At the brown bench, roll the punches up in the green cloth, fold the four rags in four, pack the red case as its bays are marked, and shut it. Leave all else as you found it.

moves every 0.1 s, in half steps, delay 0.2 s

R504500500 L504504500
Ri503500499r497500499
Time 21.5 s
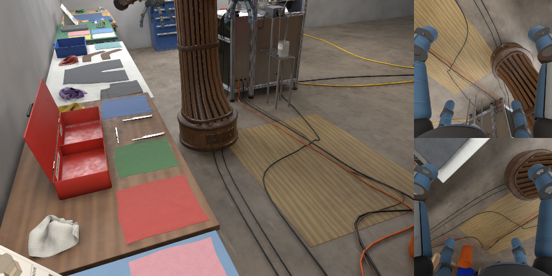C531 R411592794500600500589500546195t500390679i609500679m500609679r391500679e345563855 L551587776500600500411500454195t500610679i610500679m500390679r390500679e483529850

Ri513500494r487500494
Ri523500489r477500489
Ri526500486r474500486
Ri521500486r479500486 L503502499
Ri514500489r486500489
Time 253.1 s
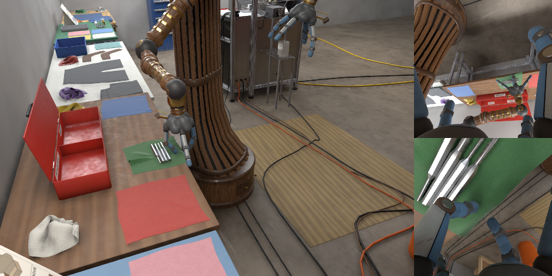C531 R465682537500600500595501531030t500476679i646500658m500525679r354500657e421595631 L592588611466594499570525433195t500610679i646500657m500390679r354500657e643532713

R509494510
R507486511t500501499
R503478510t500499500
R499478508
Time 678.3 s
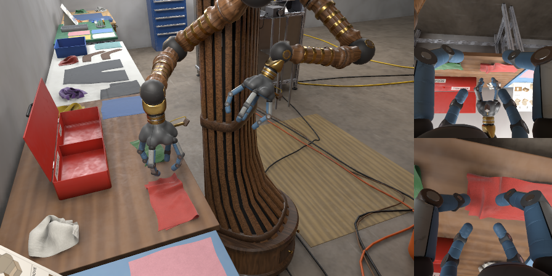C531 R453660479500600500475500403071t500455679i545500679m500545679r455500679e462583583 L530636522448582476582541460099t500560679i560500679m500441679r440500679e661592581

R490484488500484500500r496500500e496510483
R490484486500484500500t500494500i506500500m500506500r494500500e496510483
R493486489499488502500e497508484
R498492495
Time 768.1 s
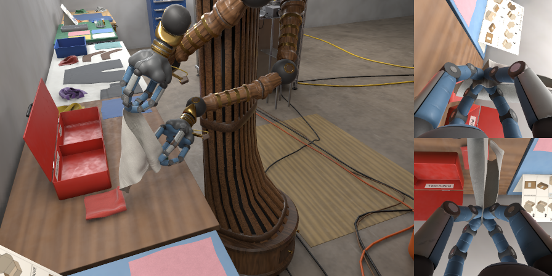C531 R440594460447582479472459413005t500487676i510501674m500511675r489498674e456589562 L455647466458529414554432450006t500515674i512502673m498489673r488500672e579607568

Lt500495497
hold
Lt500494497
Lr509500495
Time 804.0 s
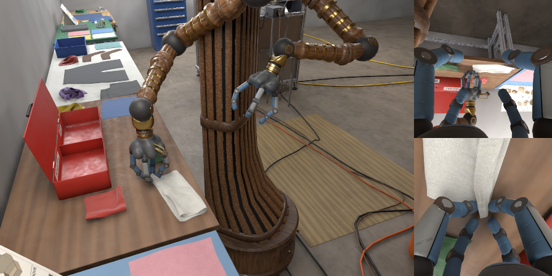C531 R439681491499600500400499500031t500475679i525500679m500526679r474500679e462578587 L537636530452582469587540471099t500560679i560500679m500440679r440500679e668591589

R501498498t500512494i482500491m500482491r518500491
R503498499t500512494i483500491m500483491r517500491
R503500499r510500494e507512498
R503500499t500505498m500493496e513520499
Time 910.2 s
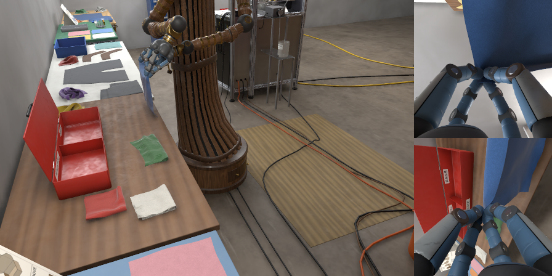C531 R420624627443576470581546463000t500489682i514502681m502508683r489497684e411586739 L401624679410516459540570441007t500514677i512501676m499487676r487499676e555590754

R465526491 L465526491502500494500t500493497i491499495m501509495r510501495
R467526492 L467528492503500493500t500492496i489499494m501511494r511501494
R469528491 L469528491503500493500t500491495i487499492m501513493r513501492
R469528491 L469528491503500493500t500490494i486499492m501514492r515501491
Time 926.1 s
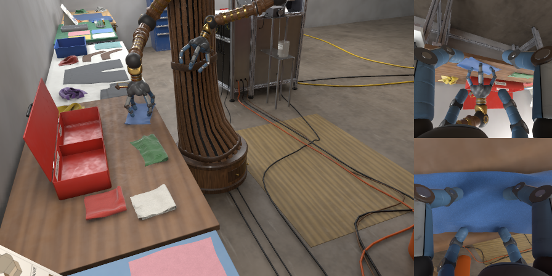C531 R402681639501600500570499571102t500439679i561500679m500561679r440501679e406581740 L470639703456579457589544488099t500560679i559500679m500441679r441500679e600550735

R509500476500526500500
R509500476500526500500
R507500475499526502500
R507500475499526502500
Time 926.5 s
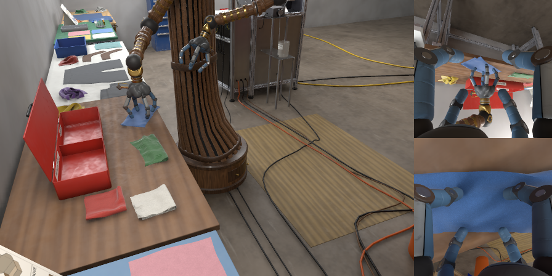C531 R403681634501600500583499556102t500439679i561500679m500561679r439499679e409585735 L470639703456579457589543488099t500560679i559500679m500441679r441500679e600550735

R509500476500526500500r498500501
R508500478500526500500e526522476
R509500476499526502500
R509500476499526502500
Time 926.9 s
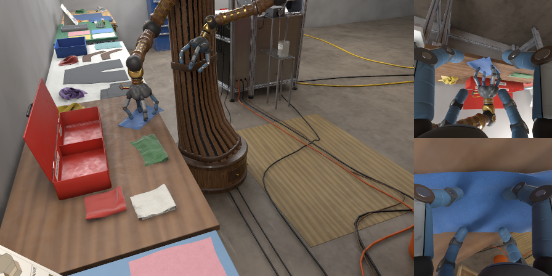C531 R405681628500600500591500541102t500439679i561500679m500561679r439499678e413589730 L470639703456579457589544488099t500560679i559500679m500441679r441500679e600550735

R507500475499526502500
R507500475500526500500
R507500477500526500500
R507500477500526500500
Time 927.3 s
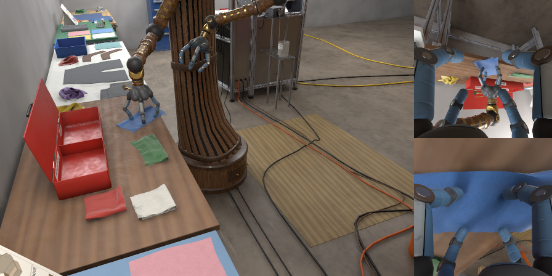C531 R407681622500600500598500520102t500439679i561500679m500561679r439500679e418593725 L470639703456579457589544488099t500560679i559500679m500441679r441500679e600550735

R507500477499526502500
R507500475499524502500
R509500476500524500500
R507500475500526500500
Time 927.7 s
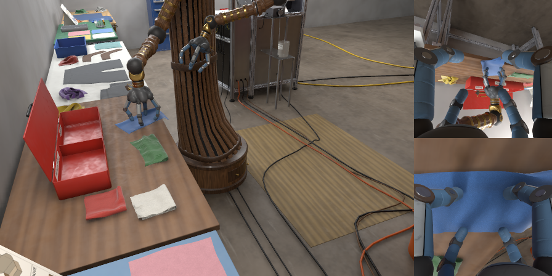C531 R408681616500600500600500500102t500439679i561500679m500561679r440500679e422595720 L470639703456579457589544488099t500560679i559500679m500441679r441500679e600550735

R507500475500526500500e518508468
R507500475500526500500
R508500478499526502500
R507500477499526502500r497500501
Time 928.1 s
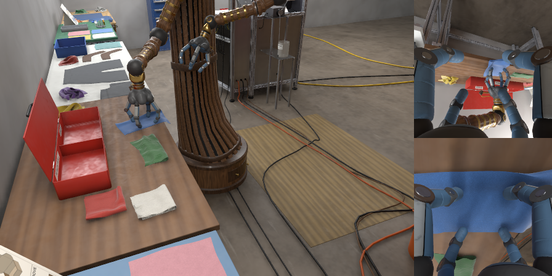C531 R410681610501600500598499481102t500439679i561500679m500561679r440500679e425597714 L470639703456579457589544488099t500560679i559500679m500441679r441500679e600550735

R507500475500526500500
R507500475500524500500
R507500477500514500500r497501500
R507500475
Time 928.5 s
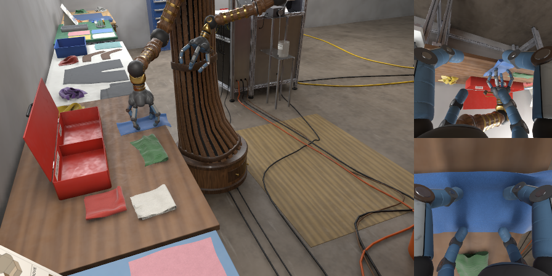C531 R412681605500600500592500462102t500439679i561500679m500561679r440499679e427598708 L470639703456579457589544488099t500560679i559500679m500441679r441500679e600550735

R507500475
R507500475
R507500475
R507500475
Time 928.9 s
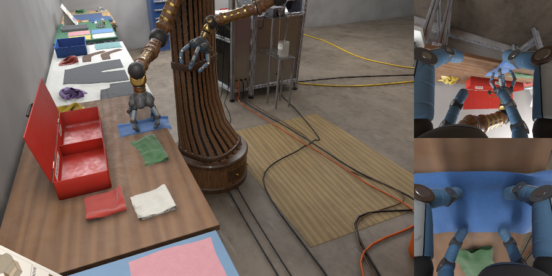C531 R413681599500600500591500458102t500439679i561500679m500561679r439500679e426597703 L470639703456579457589544488099t500560679i559500679m500441679r441500679e600550735

R507500475r497501501
R507500477i499501500
R505500487
hold
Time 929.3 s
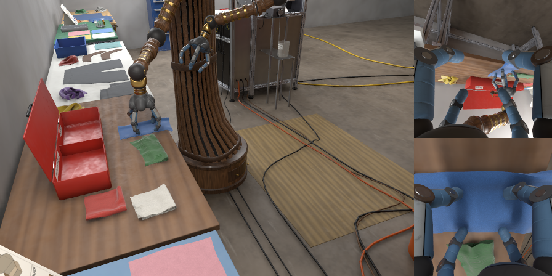C531 R415681593500600500591500458102t500439679i561500679m500561679r439500679e425594697 L470639703456579457589544488099t500560679i559500679m500441679r441500679e600550735

R499500502500500500500
Rm500501500
R499498502e504502495
R499484502
R500468504
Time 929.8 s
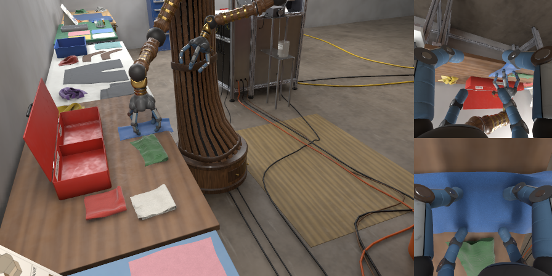C531 R416681592500600500591500458102t500439679i560500679m500561679r439500679e424594695 L470639703456579457589544488099t500560679i559500679m500441679r441500679e600550735

R499460504i500499500r501500500
R504460506499500502500
R527466514496500509500r502499499
R550470525494500517500e537526533
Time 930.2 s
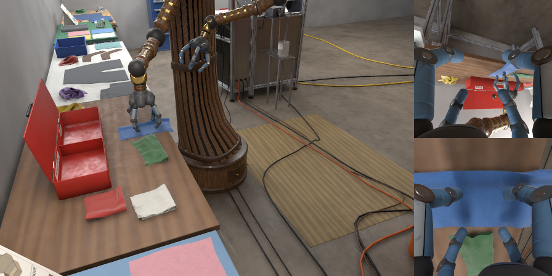C531 R416675592500600500591500458102t500439679i560500679m500561679r437501679e424594696 L470639703456579457589544488099t500560679i559500679m500441679r441500679e600550735

R562472529492500521500e549532540
R563472530494500521500e547528535
R563474530494500521500
R562478528493500523500
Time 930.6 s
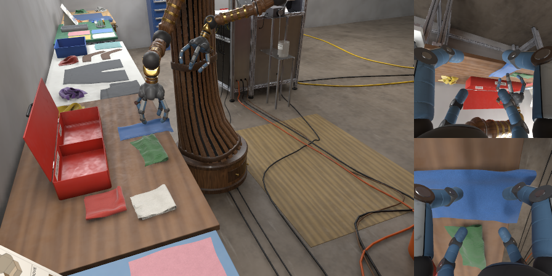C531 R426668596487599495590509457102t500439679i560500679m500561679r439500679e431599704 L470639703456579457589544488099t500560679i559500679m500441679r441500679e600550735

R559498526492500527500
R559518524489500528500
R559526524489500530500
R559528524491500531500
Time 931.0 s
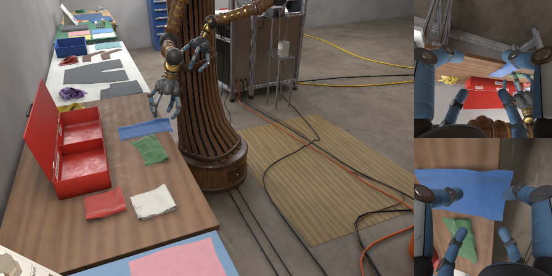C531 R439666601469594488587523456102t500439679i560500679m500561679r439500679e439604711 L470639703456579457589544488099t500560679i559500679m500441679r441500679e600550735

R559528524491500531500e505502491
R556526523489500528500e494496476
R533516514494500517500e492496480
hold
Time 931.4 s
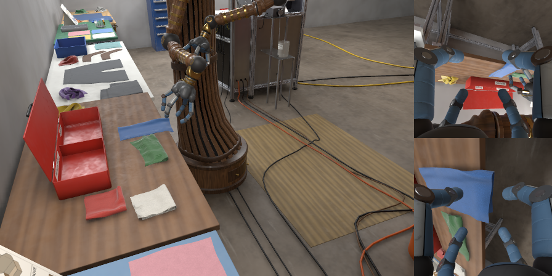C531 R451672606448583481580539454102t500439679i560500679m500561679r439500679e442605713 L470639703456579457589544488099t500560679i559500679m500441679r441500679e600550735

hold
hold
hold
hold
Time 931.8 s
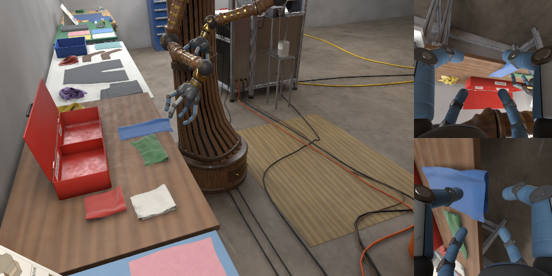C531 R454674607444581479578542453102t500439679i560500679m500561679r439500679e440604711 L470639703456579457589544488099t500560679i559500679m500441679r441500679e600550735

R491514501498500506500t500498500i502500500m500501500r498500500
R481532499496500511500t500497500i503500500m500502500
R477538500494500515500t500497500i504500500m500503500r497500500
R477536500494498515500
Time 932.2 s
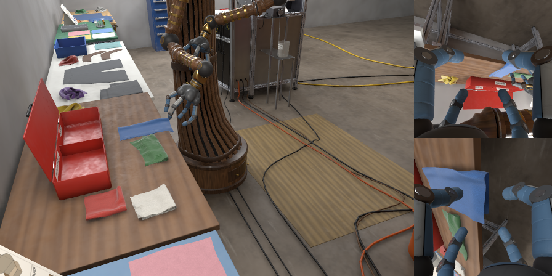C531 R452676607442579479577543452104t500438679i561500679m500561679r438500679e441604711 L470639703456579457589544488099t500560679i559500679m500441679r441500679e600550735

R477536498494498515500t500497500i504500500m500504500r496500500
R477534498495500513500m500503500
R477520498
R474504495
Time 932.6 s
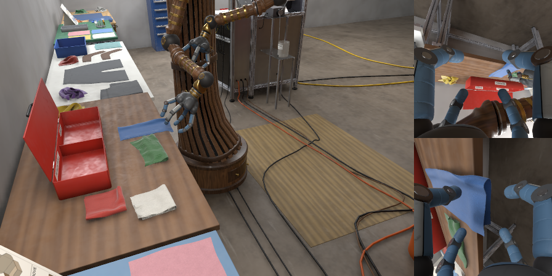C531 R447684605434571476571550451110t500435679i565500679m500565679r435500678e442604709 L470639703456579457589543488099t500560679i559500679m500441679r441500679e600550735

R470496493
R472498494
R475498493
R477498493
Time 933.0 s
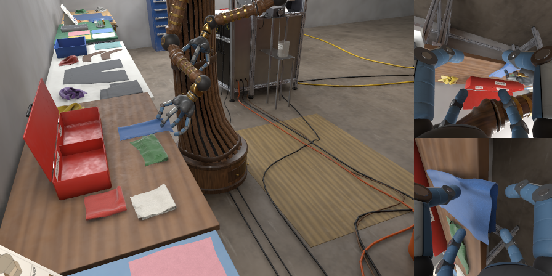C531 R441686604433570475570551451112t500434679i566500679m500566679r434500678e442604708 L470639703456579457589544488099t500560679i559500679m500441679r441500679e600550735

R479496494499500502500
R480496497t500502500i498500500m500498500r502500500
R487494500498500499500t500504500i495500500m500495500r505500500
R497490503t500502500i498500500m500498500r502500500
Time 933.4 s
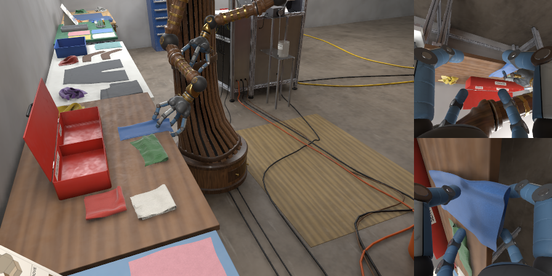C531 R436686602432569475570551451112t500434679i566500679m500566679r434500678e440604708 L470639703456579457589544488099t500560679i559500679m500441679r441500679e600550735

R501486503501500498500t500502500i498500500m500498500r502500500
R503486503t500506499i492500499m500492499r508500499
R503488503501500498500t500505500i495500500m500496500r505500500
R502488505t500504500i495500500m500495500r505500500
